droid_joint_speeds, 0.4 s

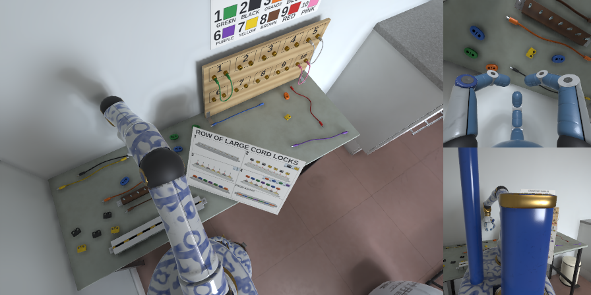R joints -2 58 23 63 -22 65 -70, 635 135 150, -3 -2 -100, -9 100 -2, 28, tips 0 -22 132, 19 11 132, -19 11 132. Torso joints 586. Base. Camera 169 -30 1016, 38 -16 -91, -30 -95 4

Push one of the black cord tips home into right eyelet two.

[0.09, 0.33, 0.28, -0.23, -0.36, -0.01, -1.64, 0.81, 0.000, 0.000, 0.000, 0.000, 0.000, 0.000, 0.000, 0.000, 0.000, 0.000, 0.000, 0.000, 0.000]
